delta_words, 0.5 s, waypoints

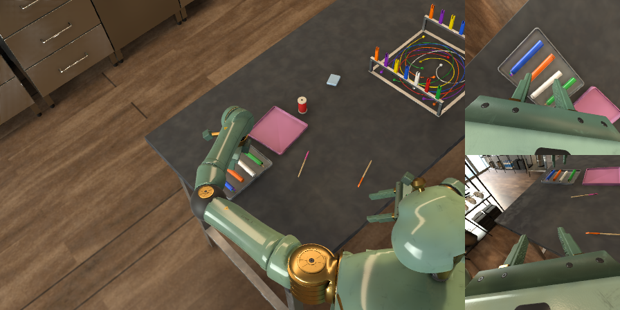R 190 1294 695, -84 50 19, 22 0 98, 60. L -206 1327 920, -21 98 5, 25 0 97, 43. Camera 1399, -13 81 57, 99 16 0

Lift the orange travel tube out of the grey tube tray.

R right 0 L left 14 near 4 tipaway 1 cw 32 tipleft 2 open 3
